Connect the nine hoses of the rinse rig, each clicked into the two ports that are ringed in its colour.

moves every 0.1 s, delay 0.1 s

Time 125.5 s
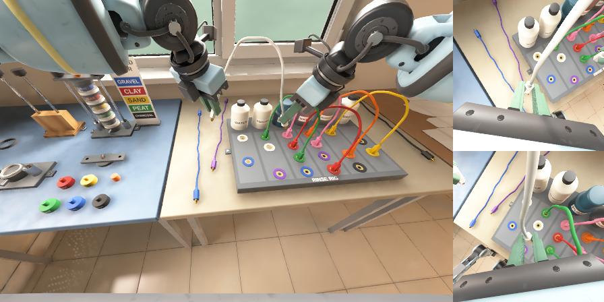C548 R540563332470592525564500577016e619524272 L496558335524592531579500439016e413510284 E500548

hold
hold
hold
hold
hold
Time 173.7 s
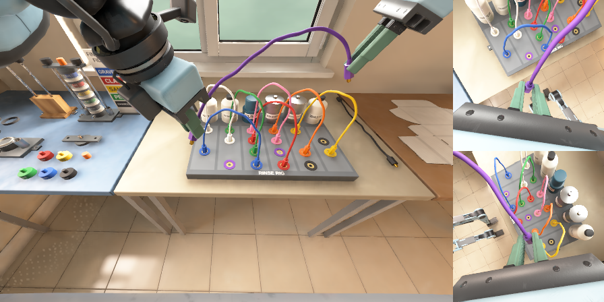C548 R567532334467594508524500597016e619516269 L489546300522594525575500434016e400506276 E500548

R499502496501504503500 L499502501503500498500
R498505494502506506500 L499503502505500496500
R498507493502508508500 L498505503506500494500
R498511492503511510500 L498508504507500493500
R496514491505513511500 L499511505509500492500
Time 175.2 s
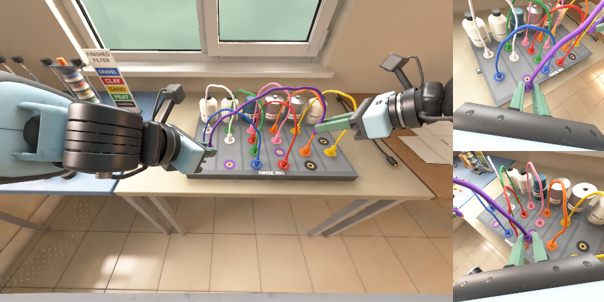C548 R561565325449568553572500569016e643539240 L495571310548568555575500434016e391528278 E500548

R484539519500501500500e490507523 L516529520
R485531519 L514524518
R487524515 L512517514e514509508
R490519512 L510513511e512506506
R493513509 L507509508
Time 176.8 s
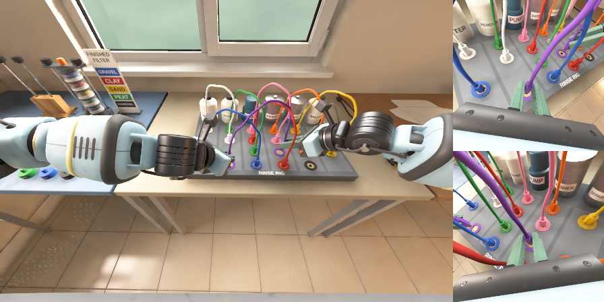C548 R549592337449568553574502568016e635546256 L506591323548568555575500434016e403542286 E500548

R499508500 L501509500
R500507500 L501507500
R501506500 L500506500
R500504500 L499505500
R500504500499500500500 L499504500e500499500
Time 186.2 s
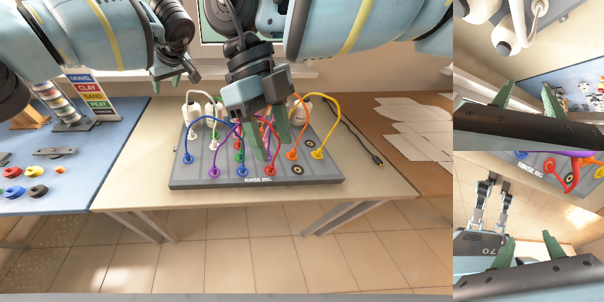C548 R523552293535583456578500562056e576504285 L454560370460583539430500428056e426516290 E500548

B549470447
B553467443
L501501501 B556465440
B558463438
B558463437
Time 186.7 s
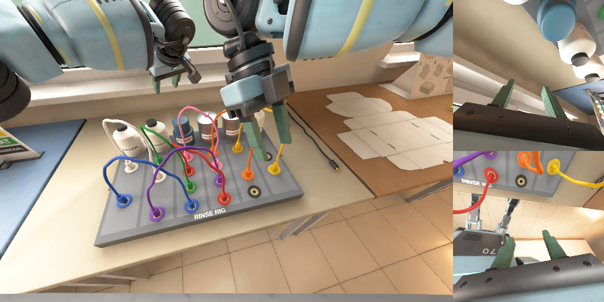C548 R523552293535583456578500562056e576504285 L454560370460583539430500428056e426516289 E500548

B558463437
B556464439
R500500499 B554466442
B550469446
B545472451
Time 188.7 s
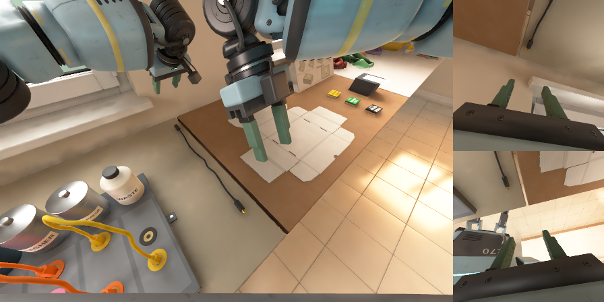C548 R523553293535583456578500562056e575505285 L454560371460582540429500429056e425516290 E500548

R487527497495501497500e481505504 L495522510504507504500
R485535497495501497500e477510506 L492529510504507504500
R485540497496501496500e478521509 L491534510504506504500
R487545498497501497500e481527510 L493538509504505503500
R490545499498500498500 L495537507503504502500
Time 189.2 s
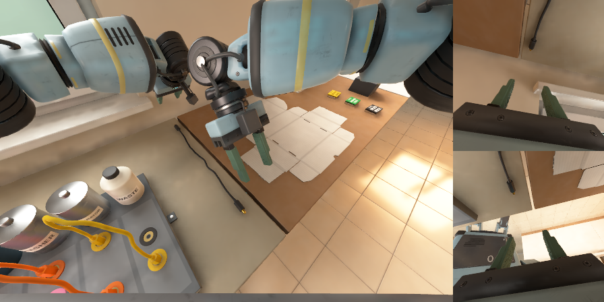C548 R516569291540576449579500561056e565511289 L451574376459576550422500437056e422522291 E500548

R493541499499500499500 L497533505502503501500
R496537499 L500530503
R498530499 L501524502
R500523500500500500500 L501519501
R500516500 L500513500
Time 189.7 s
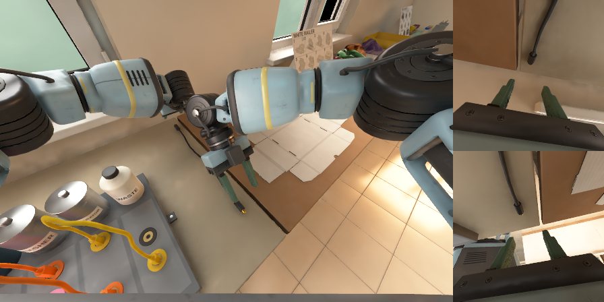C548 R513590290541574447579500561056e559524292 L449591378460574554420500441056e421531292 E500548

R500510500 L500509500
R500505500 L500504500
hold
hold
hold
R498505500500501500477 L500505500500501500478
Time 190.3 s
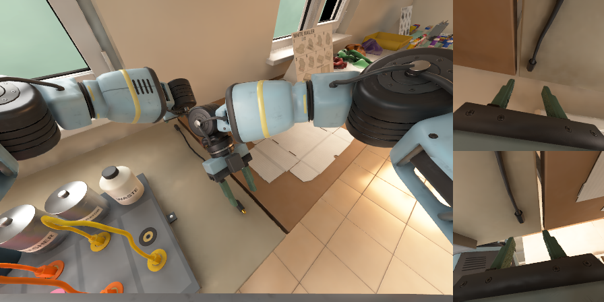C548 R513595290541574447579500561056e558527293 L449595378460574554420500441056e421533292 E500548

R496511501500502500500 L501511500500502501500
R494517501500502500500 L502517500500502501500
R494520500500502500500 L502519501500502500500
R496520500500502500500 L501520500
R498518500 L501518500500501500500
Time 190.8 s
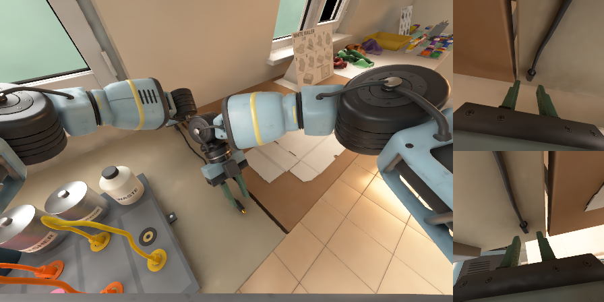C548 R510602290539574446581500558033e556531293 L450602378461574555418500443034e422536293 E500548

R499514500 L501513500
R500510500e497504500 L500509500
R500506500e497501500 L500506500
R500503501e499501500 L500503500
Re500501500
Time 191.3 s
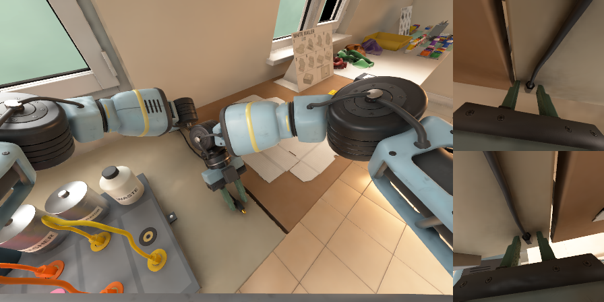C548 R510608290539574445581500558033e554535293 L450608378462574556418500443034e423540293 E500548

hold
R500503500500500500467 L500502500500500500466
hold
hold
hold
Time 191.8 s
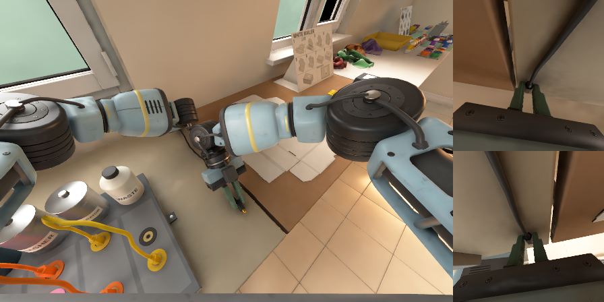C548 R510608290539574445581501558017e554536293 L451608378462573556417500444017e423540293 E500548

hold
hold
R500499500 L498495500
R500494500 L499487500
R500484501 L500474500
R499477501 L501466498499500500500
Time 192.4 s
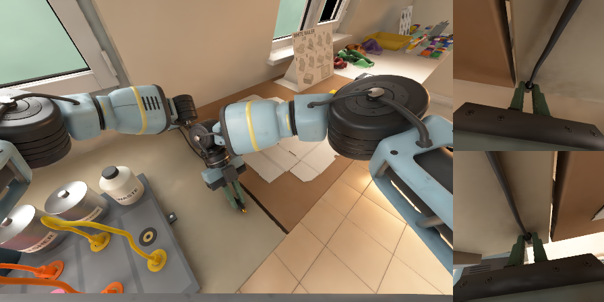C548 R510606290539574445581500558016e555535293 L450604378462574556417500444016e422539293 E500548

R498471502501500501500 L502457497
R498467505503500502500 L503452495498499498500
R498466508504500503500 L502450492495498496500
R499467510506499504500 L501451489493497495500
R503467513509498506500e514471494 L498452486491494494500
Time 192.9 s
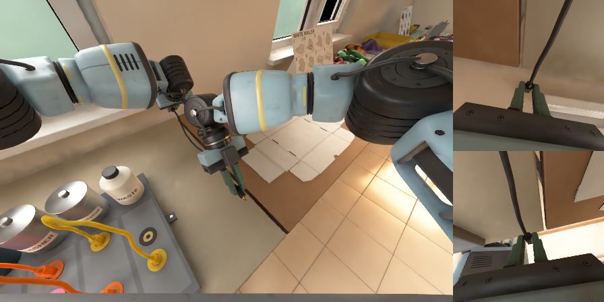C548 R509590293536578449581500558016e557525292 L451580375464578551418500442016e419527291 E500548

R506468516510497508500e518471493 L495453483490491492500
R508471518510496508500 L493457481490488491500
R509474520510496508500 L491462480491487492500
R508476521509495508500 L492466479491486492500
R508478521509495507500 L493468479492486491500
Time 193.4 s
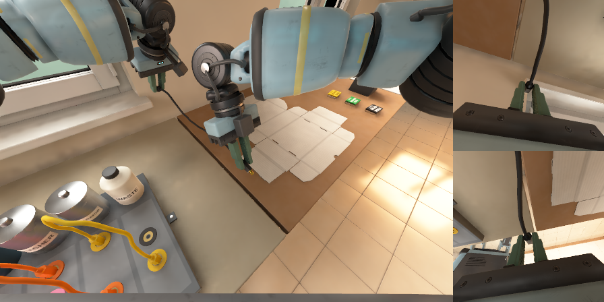C548 R513574303527590467577500563016e567512289 L448556366468590530431500428016e418515288 E500548

R507480521509495507500 L494471479493486491500
R505481521509495508500 L495472478493486490500
R503483521509496508500 L497475479493486490500
R503484521509496508500 L498476479494486490500
R502485520508495508500 L499479480495486490500
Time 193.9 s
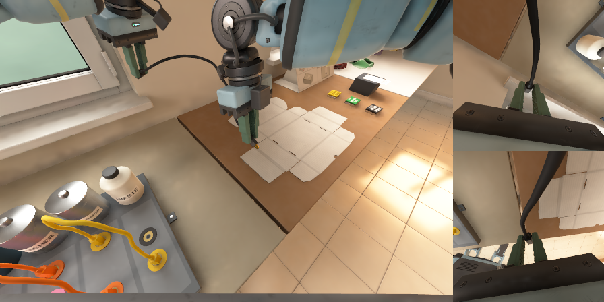C548 R516563314515598484572500570016e575506286 L445541354480597510452499412016e417509285 E500548

R500487520508495508500 L500481480496486489500e490490493
R499488520508495509500 L501483480496486489500
R499489519508495509500 L502485480496486489500
R499491518508496509500 L504488480497487488500
R498493517507496509500e512500497 L505489480498487488500
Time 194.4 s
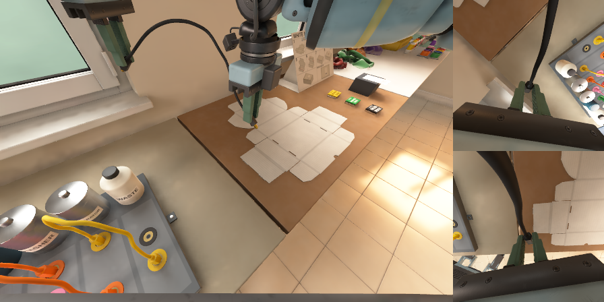C548 R516556325500600500565500576016e581505284 L445531343499600500477500403016e411505281 E500548

R499495516507496508500e512501497 L505492482498488489500
R499496513506496507500e510502498 L505495484499489491500
R499498510505497506500 L505497488499491492500
R499499508503498505500 L504498491500493494500
R499500505502498504500 L503500494500496496500
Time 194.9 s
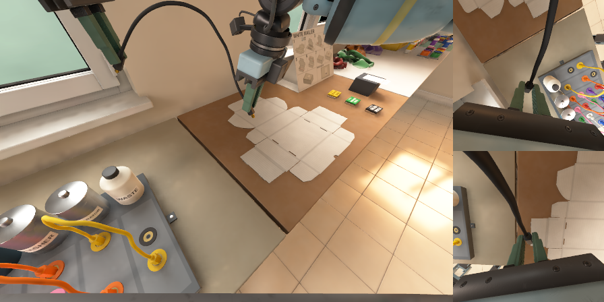C548 R515554332486598511560500580016e587506283 L448528334517599499497500400016e400506276 E500548

R499500503 L502500496500497497500
R499500502501500501500
hold
R501500500
hold
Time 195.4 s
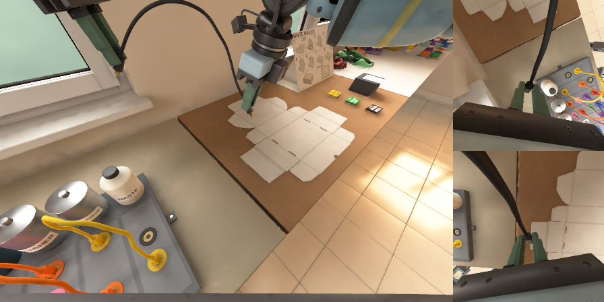C548 R515554334483598512559500581016e588507283 L449528333520598500501500400016e398507275 E500548

hold
hold
B499499503
B496496510
L500500499 B491490521
B486485532
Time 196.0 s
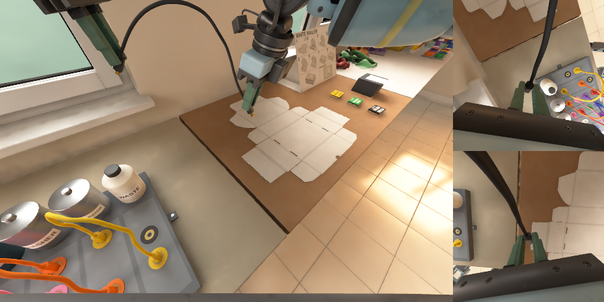C548 R515554333483598512559500581016e589507282 L449528333520598500501500400016e398507276 E500548

B482480542
B479475551
B477471560
B474468567
B472466572
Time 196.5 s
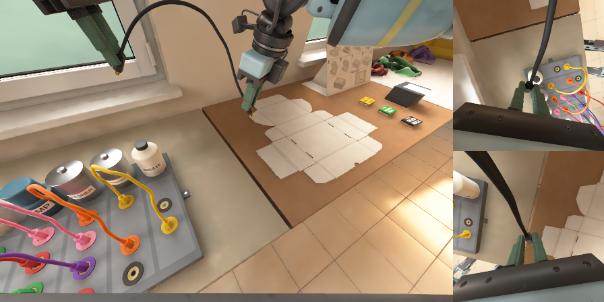C548 R515554333483598512559500581016e589507282 L448528333520598500501500400016e398507279 E500548

B470464576
B470462578
B470462579
B470462578
B471464575
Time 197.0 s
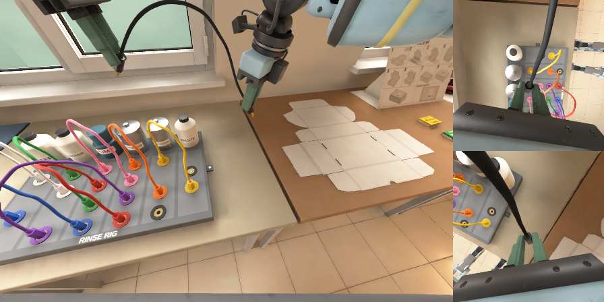C548 R515554334483598512559500581016e589507282 L448528333520598500501500400016e398507280 E500548

B472466571
B474469565
B477472558
B481476550
B484481541
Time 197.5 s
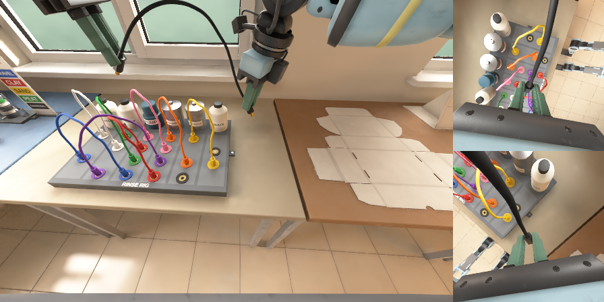C548 R515554334483598512559500581016e589507283 L448528333520598500501500400016e398507278 E500548

B487486531
B492491520
B496496510
hold
hold
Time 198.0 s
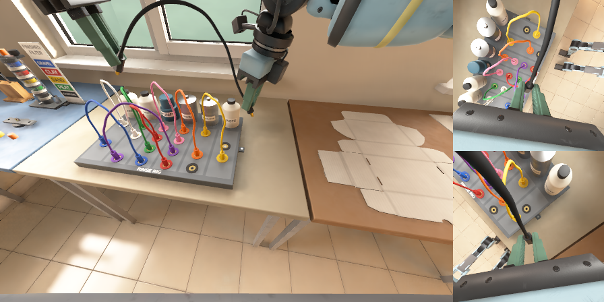C548 R515554333483598512559500581016e588507283 L448528333520598500501500400016e397507275 E500548

hold
hold
R498500500501500502500 L504500499500499498500
R496500501502499503500 L507500498500498496500
R495501504504498505500 L508502495500496494500
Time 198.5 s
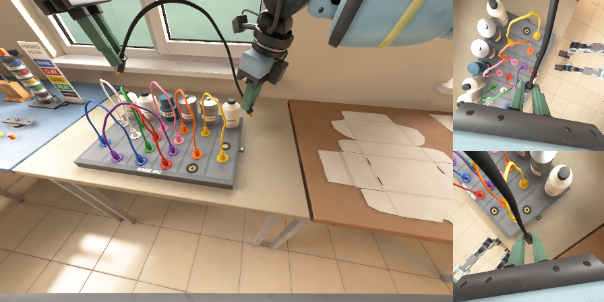C548 R514554334481597513558501581016e589507283 L450528332522598500502500400016e397507275 E500548

R495502507505498507500 L509503492501493492500
R496503509505497508500 L511506489501490490500
R496504510506495508500 L512509487501488489500
R495507510506495509500 L513513487502487489500
R494510510506495509500 L514516487503486489500
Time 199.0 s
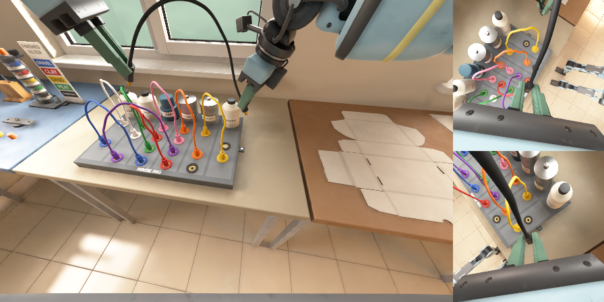C548 R512556338468592520553500585016e593511283 L455531327537593507519500402016e389511271 E500548

R494511509505495509500 L515520488503486490500
R495512508505495510500 L515522489503486490500
R495515507505495510500 L514526491504487490500
R494517506505496509500 L514529492505487490500
R492519505505496509500 L514533492505486491500e485512486
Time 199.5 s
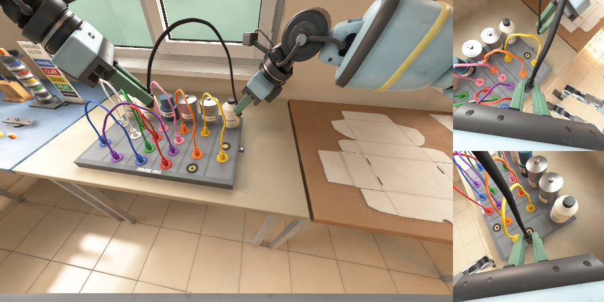C548 R509563342450583525545501589016e599521284 L463543321550583524544500410016e377520264 E500548

R492520504505495510500 L514536493505486491500
R492522503505495510500 L515539494506486491500
R491524502504495509500 L514542496507487492500
R490527501503496508500e504522500 L513544498506488493500
R492527500502497506500 L511544500504490495500
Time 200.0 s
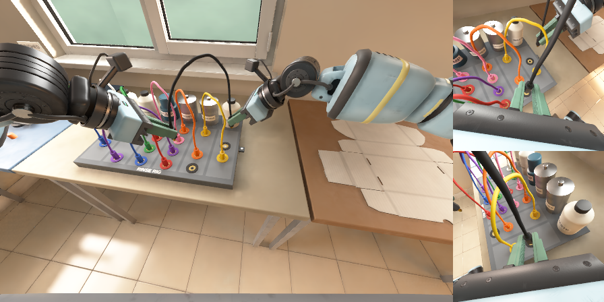C548 R504575344434571526537500593016e604533284 L471564318553571546565501424016e371528259 E500548

R494524500501498503500 L508541501503493497500
R497522500501499501500 L505537502
R498518499 L502531502e503513505
R499514499 L501524503
R499509499 L501516502
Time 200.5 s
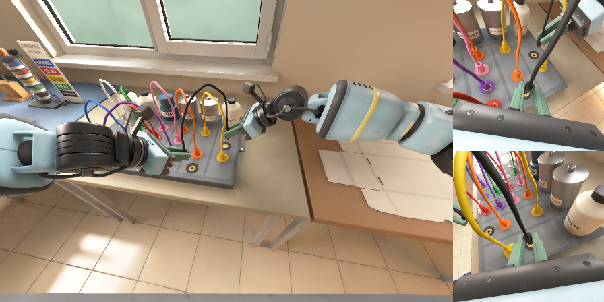C548 R502586344431567526535499594016e603541284 L474584318552567552571500430016e373538262 E500548

R499506500 L501510501
L500505500
R500501500
hold
hold
R499503500499499500500 L501503501
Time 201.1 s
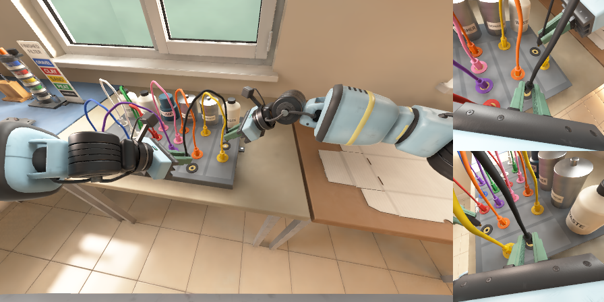C548 R501588343431567526535499594016e603543285 L474587318552567553571500430016e373541263 E500548

R497506500 L502506501499500501500e505500504
R496508500 L503509501e506501505
R497509501 L503510501e504502504
R499511500499501500500 L502512499499500500500
R499508500 L501508500
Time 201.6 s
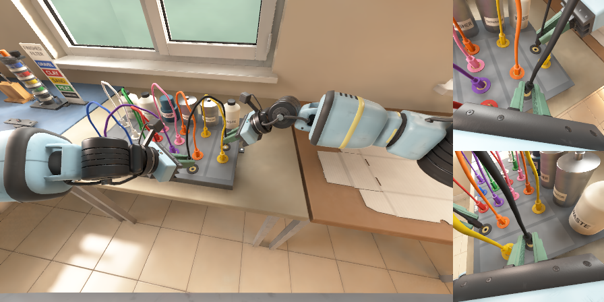C548 R500594344430567525534500594016e601546286 L476593319552568552571500430016e375543265 E500548

R499507500 L500507500
R500506500 L500506500
R500504500 L500505500
R500504500 L500505500
R500504500
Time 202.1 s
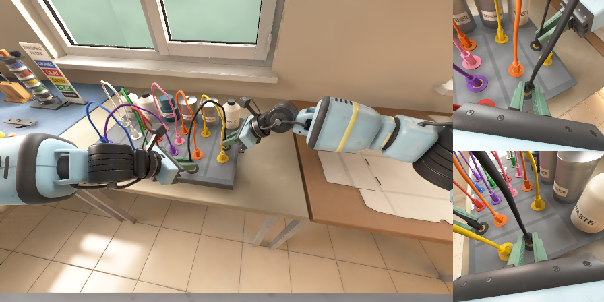C548 R500596344430567525535501594016e601548286 L476596319552568552571500430016e375545266 E500548

hold
hold
R500507500 L499508500
R501511500 L499511500
R501514500 L499514499
R502515500 L499517499
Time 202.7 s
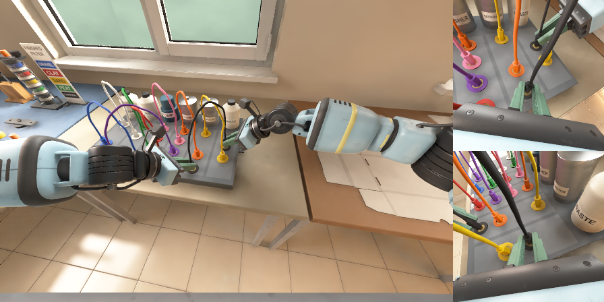C548 R500598345430566526535500594016e601549286 L476596320552567553571500429016e375546266 E500548

R502518499 L499518500
R502522499 L499521499
R502525500 L498524499
R503526500 L498526499
R503525499
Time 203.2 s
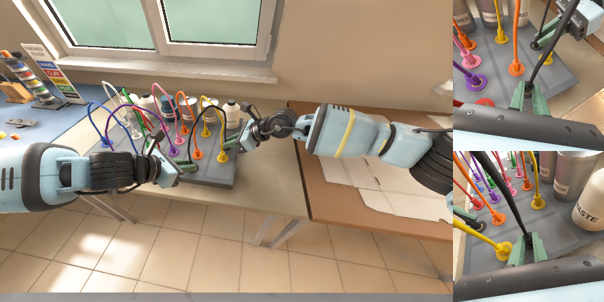C548 R500599345428564527535500594016e601551286 L475598320553565555571501429016e374548265 E500548

L499523499
hold
hold
R502517500 L499516500
R501510500 L500509501e505493507
R500504500 L500504501
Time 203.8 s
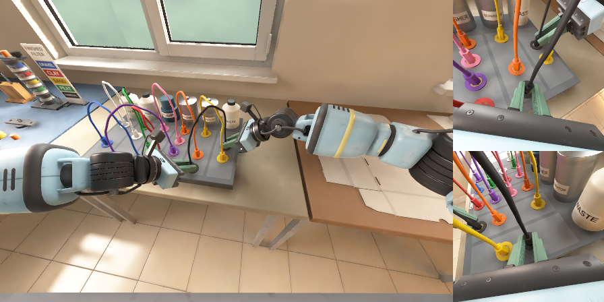C548 R500599345428564527535500594016e602551286 L476598320553565554571500429016e374549265 E500548

R500500500 L500500501
R500499500 L500499501
hold
hold
R500499500500500499514 L500499501500500500514
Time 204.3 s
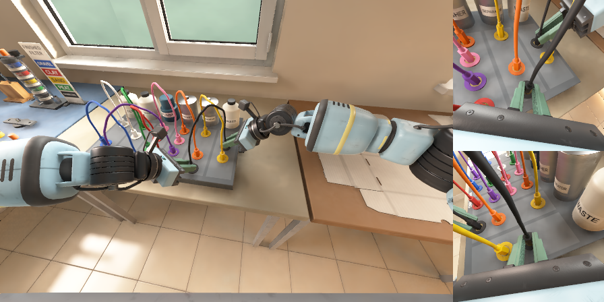C548 R500599344430567525535501594016e601549286 L476598319552569551571499430016e375546265 E500548

hold
hold
hold
R503499499 L498499497
R508495497 L494495493
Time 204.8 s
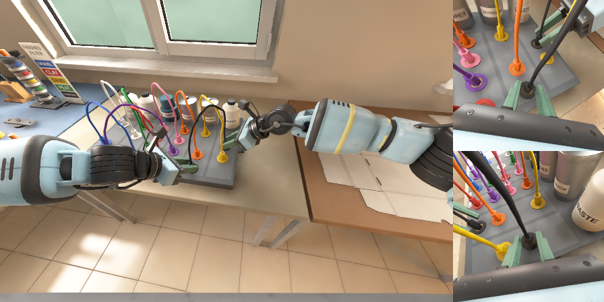C548 R500598344431568525535501594030e601548286 L476597319552569551571499430030e375545265 E500548

R516489494 L489489488
R523483491 L483483482
R529476489e528486484 L479475479
R532467488e530483481 L477467476
R528460489e524481483 L479460478
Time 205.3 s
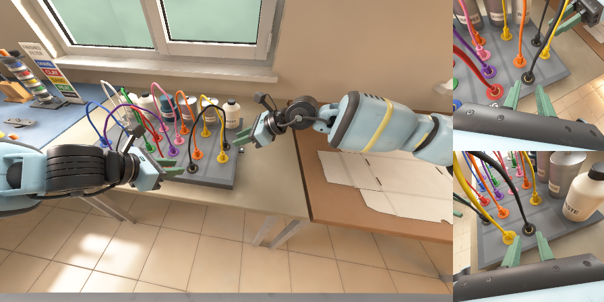C548 R511589340431568526535500594030e610544281 L467588311552568552571499430030e368542256 E500548

R519453492e515479488 L486454485
R509452496499499500530e508481493 L493452493500500500530
R503457499e501483498 L498456498
R501464500500500500500e498484500 L500462500
R500469500e499486500 L500470500
